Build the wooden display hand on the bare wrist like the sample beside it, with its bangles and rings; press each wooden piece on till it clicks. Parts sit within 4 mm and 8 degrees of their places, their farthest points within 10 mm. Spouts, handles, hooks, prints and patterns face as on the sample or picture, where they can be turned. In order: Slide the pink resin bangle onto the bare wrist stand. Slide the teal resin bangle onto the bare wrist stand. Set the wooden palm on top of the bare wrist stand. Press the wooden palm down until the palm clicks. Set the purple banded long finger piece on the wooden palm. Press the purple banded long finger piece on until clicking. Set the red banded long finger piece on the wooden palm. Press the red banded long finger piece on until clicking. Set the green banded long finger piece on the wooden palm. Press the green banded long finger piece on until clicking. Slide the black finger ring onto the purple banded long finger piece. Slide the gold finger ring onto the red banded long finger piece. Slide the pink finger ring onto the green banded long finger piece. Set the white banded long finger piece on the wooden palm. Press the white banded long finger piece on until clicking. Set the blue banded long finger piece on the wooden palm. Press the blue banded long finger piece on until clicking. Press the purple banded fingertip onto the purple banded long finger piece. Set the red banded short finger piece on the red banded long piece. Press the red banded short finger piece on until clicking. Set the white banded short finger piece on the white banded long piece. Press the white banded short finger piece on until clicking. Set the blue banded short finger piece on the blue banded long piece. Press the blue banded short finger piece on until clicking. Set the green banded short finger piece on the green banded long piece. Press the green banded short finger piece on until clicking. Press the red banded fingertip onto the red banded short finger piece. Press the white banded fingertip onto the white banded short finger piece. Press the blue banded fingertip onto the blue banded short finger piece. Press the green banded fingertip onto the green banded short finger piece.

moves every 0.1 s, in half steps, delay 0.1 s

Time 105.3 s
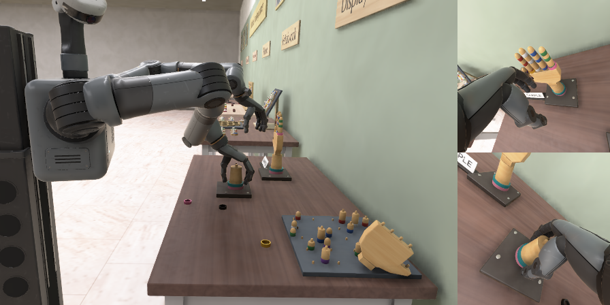C513 R508586537501600500600499504067t516504623i527589625m506588624r484586621e489503451 L528551587500600499420500440067t517496623i527412624m506412625r484412621e422498597

R500416500t500498500e494452483
R501410499500502500500e491450486
R504414490500506500500r500501500e492458482
R517428467500514500500e497464468
